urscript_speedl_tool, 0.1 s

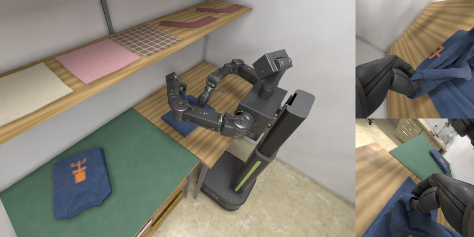R 200 832 839, 1 100 0, -68 0 -73, 0, tips 13 35 103, 18 48 105, 3 48 105, -11 43 102, -24 43 92. L 54 831 978, -1 100 0, -69 0 -73, 1, tips 13 -35 102, 17 -49 105, 3 -49 105, -11 -44 103, -24 -45 91. Base. Camera 1766, 2 75 66, 100 -2 0

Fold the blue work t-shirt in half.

speedl(in_tool([0.000, 0.107, 0.032, 0.00, -0.02, 0.00]), a=5) # right
rq_move(253) # right
set_thumb([0.000, 0.000, 0.000]) # right
set_index([0.000, 0.000, 0.000]) # right
set_middle([0.000, 0.000, 0.000]) # right
set_ring([0.000, 0.000, 0.000]) # right
set_little([0.000, 0.000, 0.000]) # right
speedl(in_tool([0.001, 0.108, 0.030, 0.00, 0.00, 0.00]), a=5) # left
rq_move(254) # left
set_thumb([0.000, 0.000, 0.000]) # left
set_index([0.000, 0.000, 0.000]) # left
set_middle([0.000, 0.000, 0.000]) # left
set_ring([0.000, 0.000, 0.000]) # left
set_little([0.000, 0.000, 0.000]) # left
set_base([0.000, 0.000, 0.00])
